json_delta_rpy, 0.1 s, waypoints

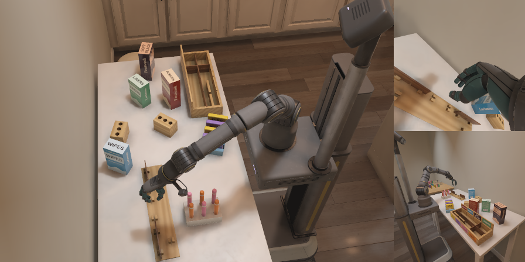R 573 260 173, 0 -1 -100, 100 -4 0, 20, tips 13 23 104, 18 56 105, 3 56 105. Base. Camera 542 996 1373, -10 -64 -76, -99 15 1

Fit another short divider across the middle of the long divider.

{"arm": {"position": {"x": 2.6, "y": 37.6, "z": -25.9}, "rotation": {"roll": 0.1, "pitch": -0.1, "yaw": 0.4}, "grip": 0.24, "thumb": {"thumb_x": 0.1, "thumb_y": 0.5, "thumb_z": 0.0}, "index": {"index_x": -0.2, "index_y": 0.6, "index_z": 0.1}, "middle": {"middle_x": 0.0, "middle_y": -0.1, "middle_z": 0.0}}, "base": {"forward": 0.2, "left": -0.4, "turn_left": -0.1}}
